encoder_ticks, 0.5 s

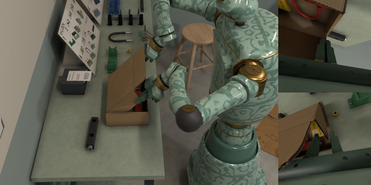R joints 104 33 -97 127 -159 105 69, 493 -100 1005, 61 1 -79, -8 -99 -8, 26. L joints 99 41 -99 134 71 -105 135, 497 138 994, 72 0 -69, -6 100 -7, 2. Torso joints 298. Base. Camera 503 1275 2058, -1 -74 -67, -100 2 -1
3234,2428,945,3489,235,3238,2836,26,3175,2519,922,3567,2853,849,3584,2,298,0,0,2048

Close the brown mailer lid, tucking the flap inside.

3147,2645,1128,3533,528,3046,2820,26,3171,2527,924,3564,2853,866,3571,0,299,0,0,2048
